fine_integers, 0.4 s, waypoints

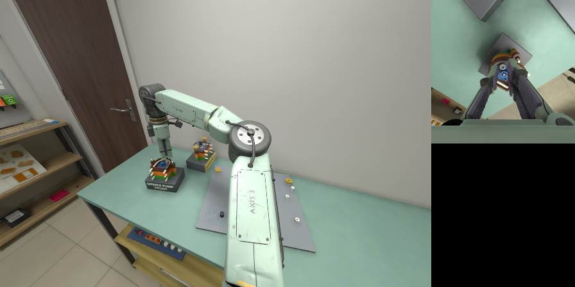R 627 418 958, 0 0 -100, -67 -74 0, 17. Base. Camera 239 34 1314, 79 32 -52, 37 -93 0
62740,41831,95789,-29257,11356,8,1747,0,0,0

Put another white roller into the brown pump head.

64078,34253,97544,-29253,11362,16,2090,2,-2,0
